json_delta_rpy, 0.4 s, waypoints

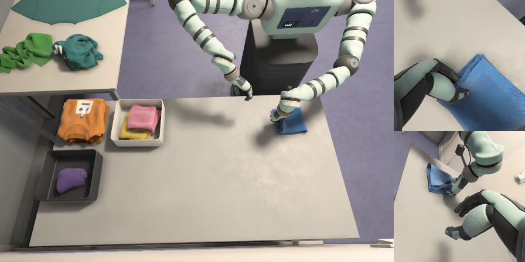R 421 -278 902, 5 6 -100, 61 79 7, 33, tips 12 16 104, 18 62 106, 3 62 105. L 496 -86 792, -7 61 -79, -9 78 62, 3, tips 13 -32 104, 17 -46 104, 3 -47 104. Base. Camera 1005 -472 1797, -42 -1 -91, 3 100 -3

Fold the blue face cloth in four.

{"right": {"position": {"x": -0.8, "y": 0.3, "z": 0.0}, "thumb": {"thumb_x": 0.1, "thumb_y": -0.3, "thumb_z": 0.0}, "index": {"index_x": -0.1, "index_y": -0.8, "index_z": 0.0}, "middle": {"middle_x": 0.1, "middle_y": -0.4, "middle_z": -0.1}}, "left": {"position": {"x": 1.8, "y": -6.1, "z": -2.0}, "grip": 0.00, "thumb": {"thumb_x": 1.3, "thumb_y": -14.4, "thumb_z": -5.5}, "index": {"index_x": 0.0, "index_y": 8.7, "index_z": -3.6}, "middle": {"middle_x": 0.1, "middle_y": 2.2, "middle_z": -0.8}}, "base": {"forward": -0.4, "left": -0.1, "turn_left": 0.0}}
